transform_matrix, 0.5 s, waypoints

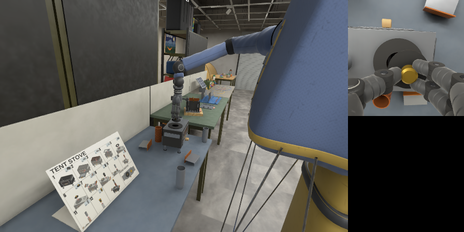R 669 -444 283, 0 1 -100, -15 99 0, 12, tips 0 -16 176, 15 19 178, -15 17 177. Base. Camera 182 664 721, 39 -85 -34, -90 -43 5
matrix: -0.989 -0.151 0.002 0.669 -0.151 0.989 0.005 -0.444 -0.003 0.005 -1.000 0.283; gripper: 0.012; thumb: 0.000 -0.016 0.176; index: 0.015 0.019 0.178; middle: -0.015 0.017 0.177
base: 0.000 0.000 0.000

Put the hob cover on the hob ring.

matrix: -0.987 -0.159 0.005 0.683 -0.159 0.987 -0.001 -0.462 -0.005 -0.002 -1.000 0.250; gripper: 0.001; thumb: 0.000 0.008 0.163; index: 0.015 -0.004 0.168; middle: -0.015 0.000 0.169
